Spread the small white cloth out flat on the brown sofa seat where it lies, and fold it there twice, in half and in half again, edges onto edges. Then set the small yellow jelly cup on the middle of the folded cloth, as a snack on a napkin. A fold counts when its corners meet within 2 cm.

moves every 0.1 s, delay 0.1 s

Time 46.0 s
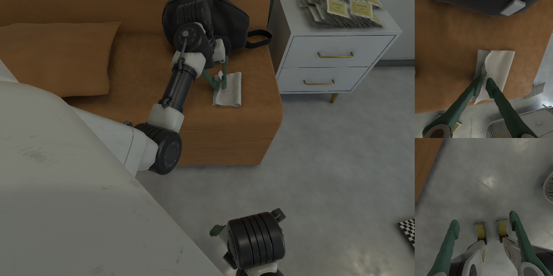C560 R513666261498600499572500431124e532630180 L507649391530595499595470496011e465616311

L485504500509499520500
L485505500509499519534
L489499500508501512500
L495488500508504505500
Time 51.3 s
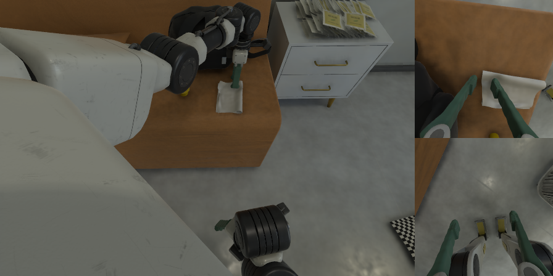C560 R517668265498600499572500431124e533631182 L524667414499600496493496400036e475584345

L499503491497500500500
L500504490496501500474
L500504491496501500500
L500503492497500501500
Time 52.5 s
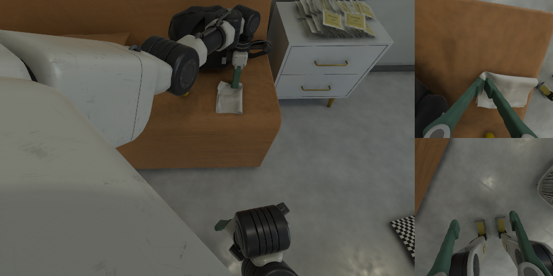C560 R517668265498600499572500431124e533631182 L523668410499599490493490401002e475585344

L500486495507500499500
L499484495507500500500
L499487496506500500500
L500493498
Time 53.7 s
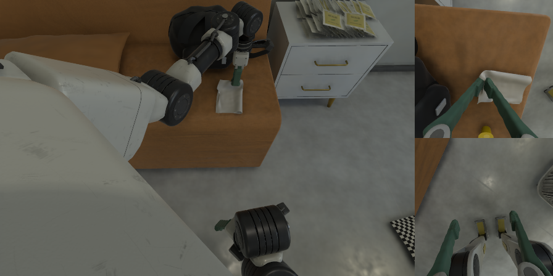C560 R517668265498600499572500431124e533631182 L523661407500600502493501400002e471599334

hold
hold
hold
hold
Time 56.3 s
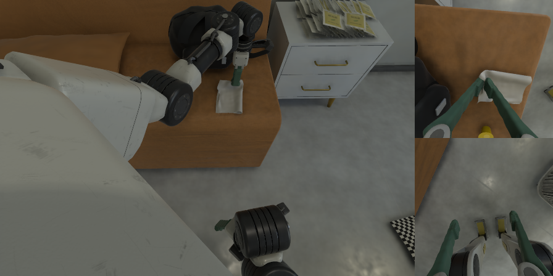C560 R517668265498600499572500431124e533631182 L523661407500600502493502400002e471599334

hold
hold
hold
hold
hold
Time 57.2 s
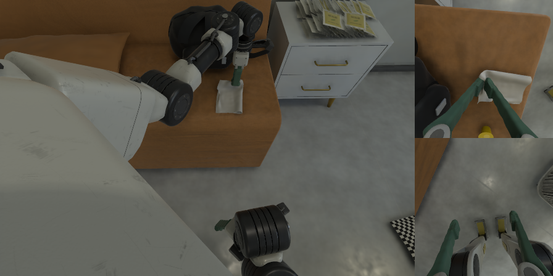C560 R517668265498600499572500431124e533631182 L523661407500600502493502400002e471599334

hold
hold
hold
hold
hold
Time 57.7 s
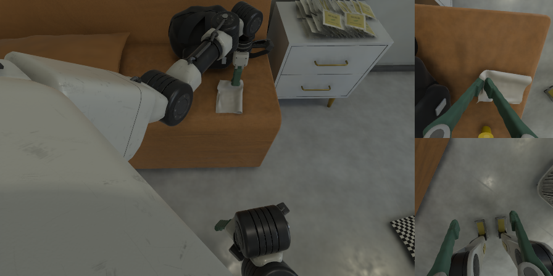C560 R517668265498600499572500431124e533631182 L523661407500600502493502400002e471599334

hold
hold
hold
hold
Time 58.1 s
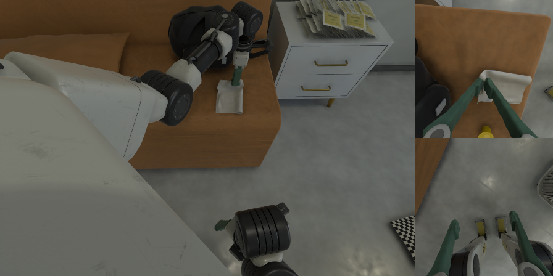C560 R517668265498600499572500431124e533631182 L523661407500600502493502400002e471599334

hold
hold
hold
hold
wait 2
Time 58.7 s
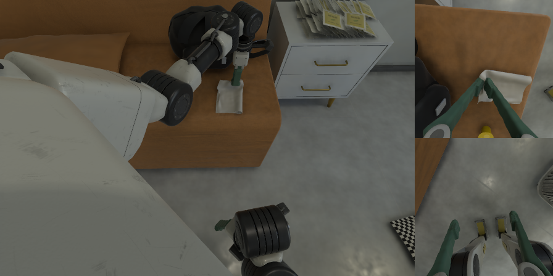C560 R517668265498600499572500431124e533631182 L523661407500600502493502400002e471599334

hold
hold
hold
hold
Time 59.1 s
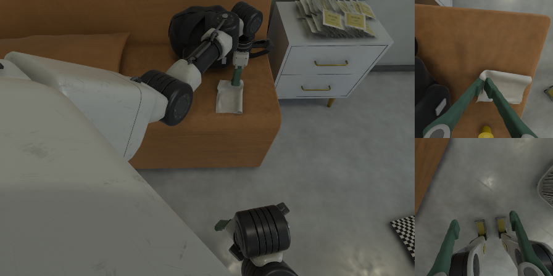C560 R517668265498600499572500431124e533631182 L523661407500600502493502400002e471599334

hold
hold
hold
hold
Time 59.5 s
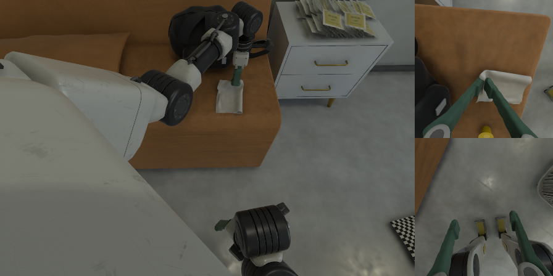C560 R517668265498600499572500431124e533631182 L523661407500600502493502400002e471599334

hold
hold
hold
hold
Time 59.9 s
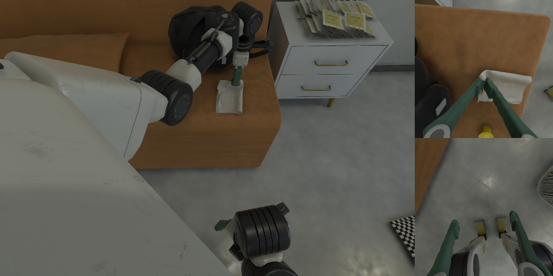C560 R517668265498600499572500431124e533631182 L523661407500600502493502400002e471599334

hold
hold
hold
hold
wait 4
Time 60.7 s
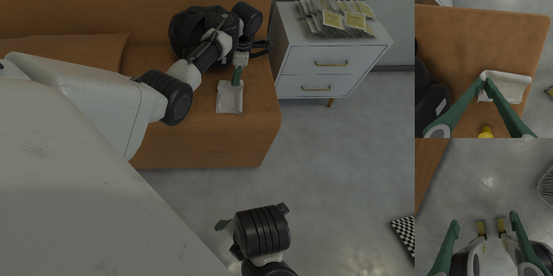C560 R517668265498600499572500431124e533631182 L523661407500600502493501400002e471599334

hold
hold
hold
hold
hold
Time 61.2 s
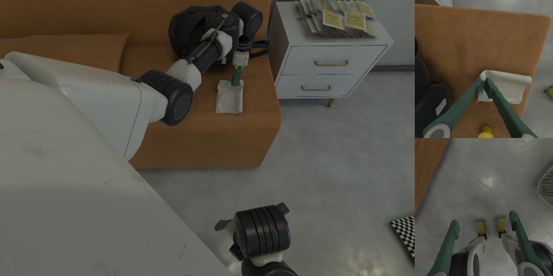C560 R517668265498600499572500431124e533631182 L523661407500600502493502400002e471599334

hold
hold
hold
hold
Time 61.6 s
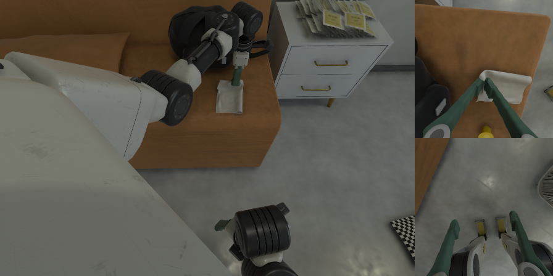C560 R517668265498600499572500431124e533631182 L523661407500600502493502400002e471599334

hold
hold
hold
hold
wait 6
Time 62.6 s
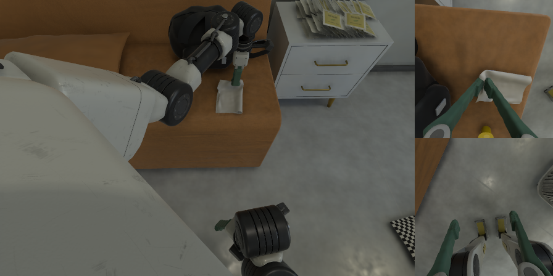C560 R517668265498600499572500431124e533631182 L523661407500600502493502400002e471599334

hold
hold
hold
hold
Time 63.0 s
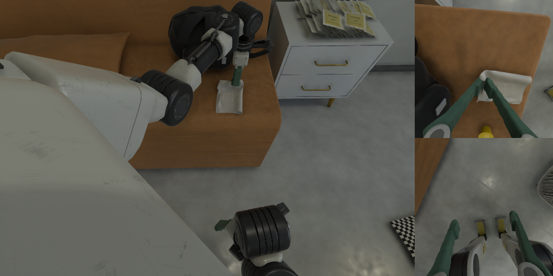C560 R517668265498600499572500431124e533631182 L523661407500600502493502400002e471599334

hold
hold
hold
hold
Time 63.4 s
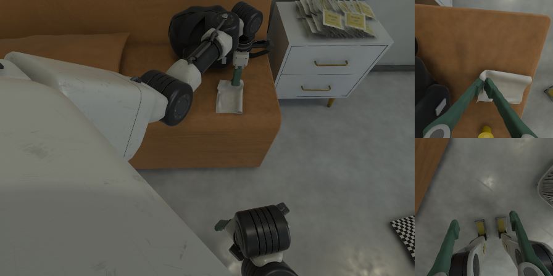C560 R517668265498600499572500431124e533631182 L523661407500600502493502400002e471599334

hold
hold
hold
hold
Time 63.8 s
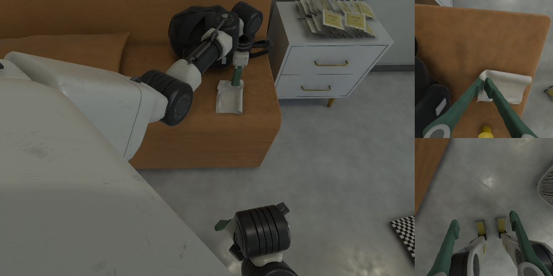C560 R517668265498600499572500431124e533631182 L523661407500600502493501400002e471599334

hold
hold
hold
hold
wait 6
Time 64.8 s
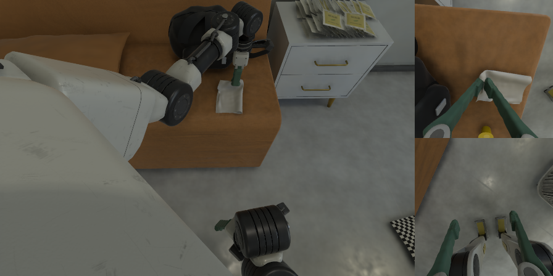C560 R517668265498600499572500431124e533631182 L523661407500600502493502400002e471599334

hold
hold
hold
hold
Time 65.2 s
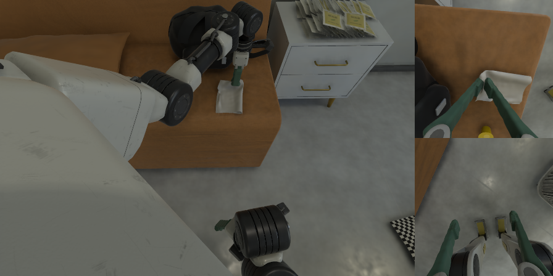C560 R517668265498600499572500431124e533631182 L523661407500600502493502400002e471599334

hold
hold
hold
hold
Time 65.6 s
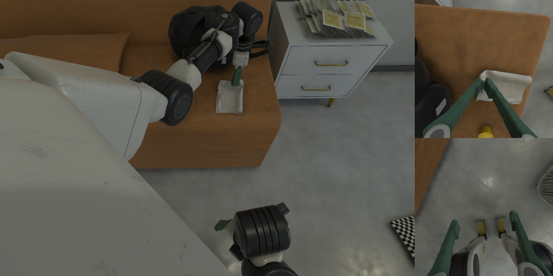C560 R517668265498600499572500431124e533631182 L523661407500600502493501400002e471599334

hold
hold
hold
hold
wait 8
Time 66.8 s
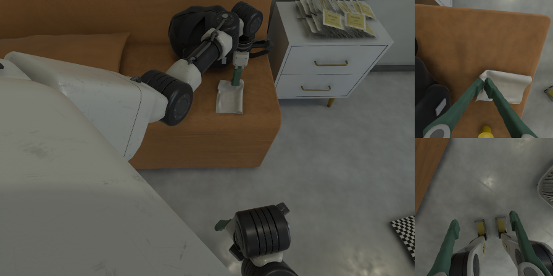C560 R517668265498600499572500431124e533631182 L523661407500600501493501400002e471599334

hold
hold
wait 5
L500493495506499500500
L499486489513498499500
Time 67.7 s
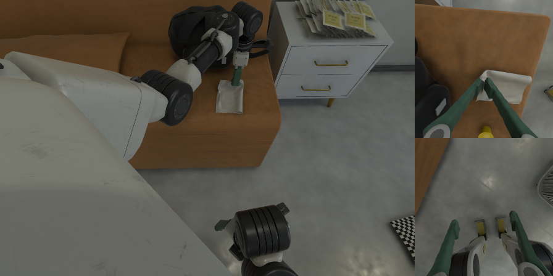C560 R517668265498600499572500431124e533631182 L523661407500600501493501400002e471599334

L498485481517497499500
L498487478519496500500
L498492476519496500500
L499496475519496500500
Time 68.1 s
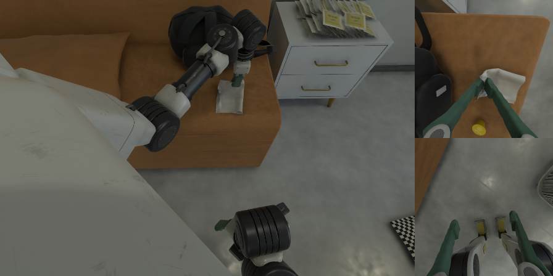C560 R517668265498600499572500431124e533631182 L522655400500597525497525403002e461612324

L499501477519496500500
L500505480517497500500e462497517
L499508481515498500500e472490521
L500511481514499500500e480485524
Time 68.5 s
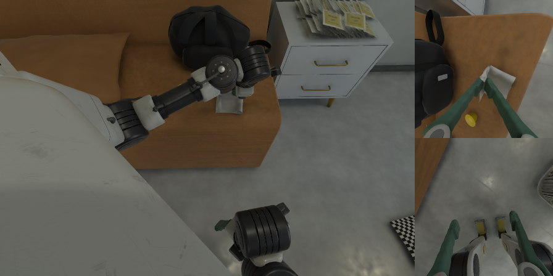C560 R517668265498600499572500431124e533631182 L522655390497586552502552414002e442615327

L499514481513499500500e488482525
L498516483510499500500e495483521
L498515487507500500510e500486515
L498510493504500500508
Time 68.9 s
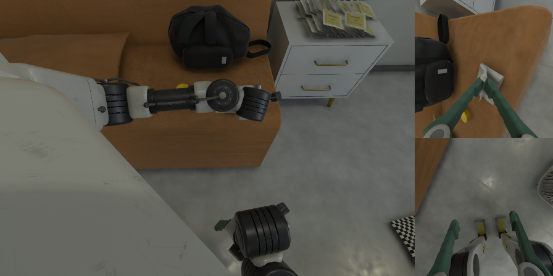C560 R517668265498600499572500431124e533631182 L522660382496573568504568427002e436607338

L499504498
hold
L501500499498500500500
L501501497493500500504
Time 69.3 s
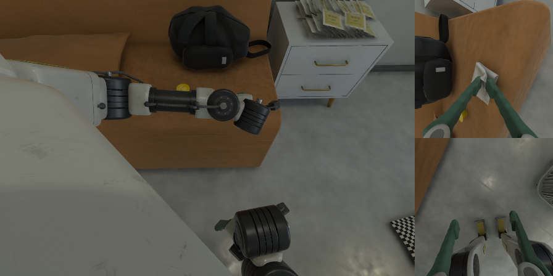C560 R517668265498600499572500431124e533631182 L521663381496571571504571429010e436605340

L501501496487500499500
L500501496484500499500
L500501496483500499500e509527460
L500502496482500499500e517522461
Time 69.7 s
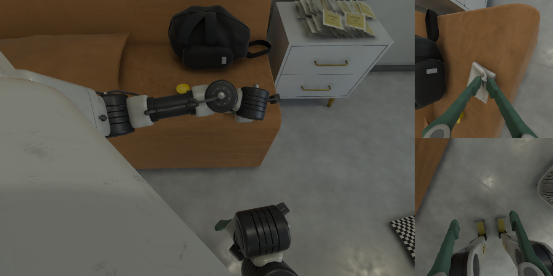C560 R517668265498600499572500431124e533631182 L522663379497582557504558418014e437614329

L499502496481500499500e527516464
L499502495479500499500e537509469
L500503493477499499503e544502476
L501504492476499500500e547494486
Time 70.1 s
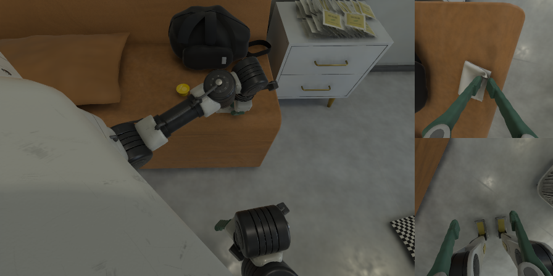C560 R517668265498600499572500431124e533631182 L521665377499596530505530405014e448622312

L501501492478500500536
L500489494488499499500
L496476500498495498540
L486470513505486495540
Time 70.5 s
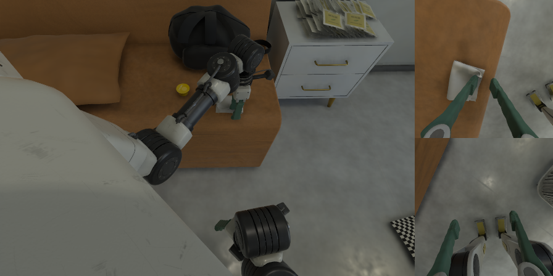C560 R517668265498600499572500431124e532631182 L521664373501600500506500400038e464619307

L478472526508477492540
L473480532510473490540
L473487532510474490540
L477493526508479493529
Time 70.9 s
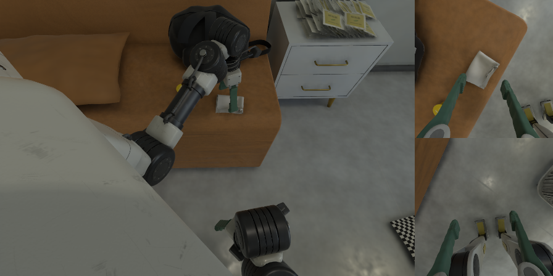C560 R517668265498600499572500431124e533631182 L513653382510599512535507407095e459621307

L484495519505485495500
L492497510503492497500
L497499503
hold
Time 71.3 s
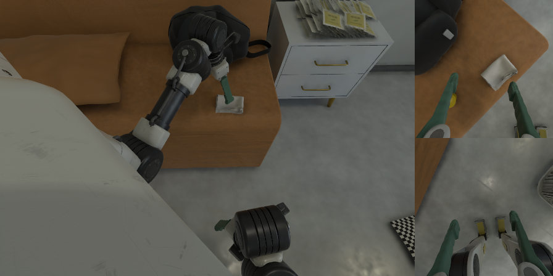C560 R517668265498600499572500431124e533631182 L505650391515596523556511418124e452623307

hold
hold
L502501500500501501460
L508503499498507502460
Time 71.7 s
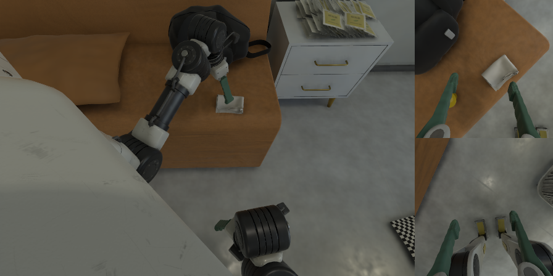C560 R517668265498600499572500431124e533631182 L505650391514596523556511418124e452623307

L515505499495514504460
L523507498493520506460
L527509498491525508460
L530510498490527509460
